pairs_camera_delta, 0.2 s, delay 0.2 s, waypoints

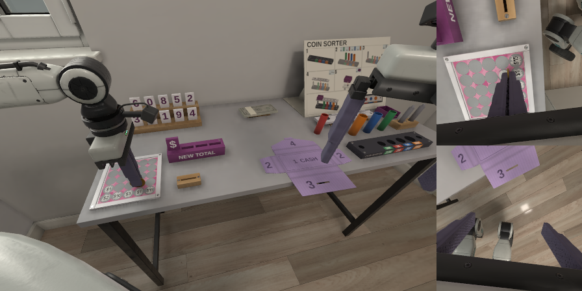R 253 33 279, 0 76 65, 91 27 -31, 128. L -213 90 449, -1 76 66, 21 64 -74, 2. Base. Camera 393, 0 -76 -65

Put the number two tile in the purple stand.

R: position x=+0 y=+0 z=+1 | L: position x=+3 y=-12 z=+17 rotation rx=-0.4 ry=+0.1 rz=-0.2 grip=-2 | base forward=+0 left=+0 turn_left=+0.0
